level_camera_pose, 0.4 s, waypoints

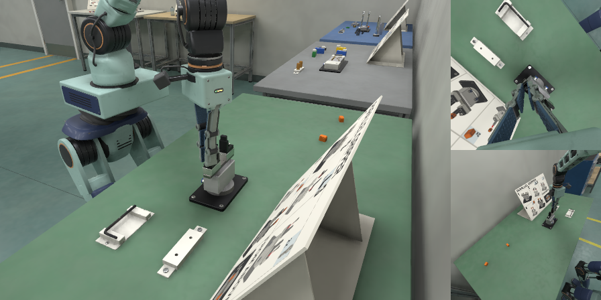R -38 333 593, -1 100 0, -53 0 85, 11. Base. Camera 455, 0 48 88, 100 0 0
R490583398499600500447500585011 B500500500

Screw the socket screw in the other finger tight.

R491583398499600500411499546023
